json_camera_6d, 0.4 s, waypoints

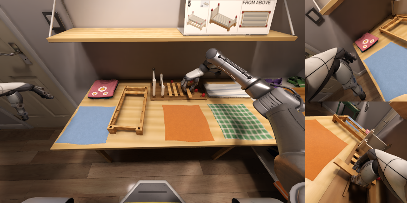R 250 -87 715, 0 70 71, -100 1 -1, 17, tips 16 35 134, 25 68 135, 7 68 136, -11 66 131. L -494 20 441, 0 71 71, 0 71 -71, 104, tips 9 10 133, 25 -112 135, 6 -113 135, -11 -113 131. Base. Head 0 45. Camera 1288, 0 -70 -71
{"right": {"position": [0.250, -0.087, 0.715], "rotation": [0.017, 0.713, -0.700, -1.000, 0.014, -0.011], "gripper": 0.017, "thumb": [0.016, 0.035, 0.134], "index": [0.025, 0.068, 0.135], "middle": [0.007, 0.068, 0.136], "ring": [-0.011, 0.066, 0.131]}, "left": {"position": [-0.494, 0.020, 0.441], "rotation": [1.000, 0.000, -0.002, -0.001, 0.708, -0.706], "gripper": 0.104, "thumb": [0.009, 0.010, 0.133], "index": [0.025, -0.112, 0.135], "middle": [0.006, -0.113, 0.135], "ring": [-0.011, -0.113, 0.131]}, "base": [0.000, 0.000, 0.000], "head": [0.001, 0.786]}

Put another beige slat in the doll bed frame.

{"right": {"position": [0.228, -0.058, 0.672], "rotation": [-0.104, 0.708, -0.698, -0.995, -0.081, 0.065], "gripper": 0.002, "thumb": [0.018, 0.053, 0.128], "index": [0.024, 0.059, 0.132], "middle": [0.007, 0.062, 0.133], "ring": [-0.011, 0.064, 0.131]}, "left": {"position": [-0.495, 0.020, 0.441], "rotation": [1.000, 0.001, -0.001, -0.001, 0.709, -0.705], "gripper": 0.104, "thumb": [0.009, 0.010, 0.133], "index": [0.025, -0.112, 0.135], "middle": [0.006, -0.113, 0.135], "ring": [-0.011, -0.113, 0.131]}, "base": [0.000, 0.000, 0.000], "head": [0.008, 0.785]}
